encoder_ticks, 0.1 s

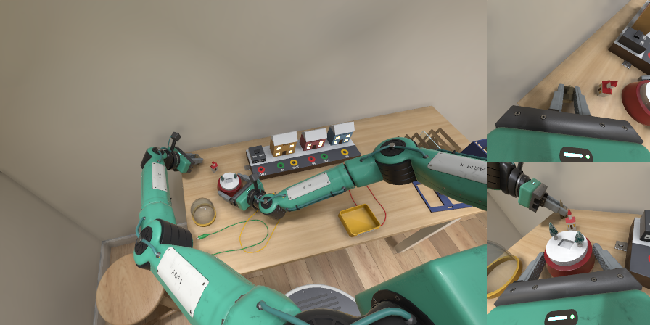R joints 60 -11 -119 61 -17 -46 -66, 615 256 21, 78 50 -38, 54 -84 0, 96. L joints 48 32 -44 36 -74 59 -87, 768 361 27, 39 -65 -65, -86 -51 0, 20. Torso joints 750. Base. Camera 135 318 817, 58 -14 -81, -25 -97 -1
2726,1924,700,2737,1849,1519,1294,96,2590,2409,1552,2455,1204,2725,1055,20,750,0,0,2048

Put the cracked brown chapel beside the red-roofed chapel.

2725,1923,699,2735,1849,1518,1292,86,2590,2409,1552,2455,1204,2725,1055,43,750,0,0,2048
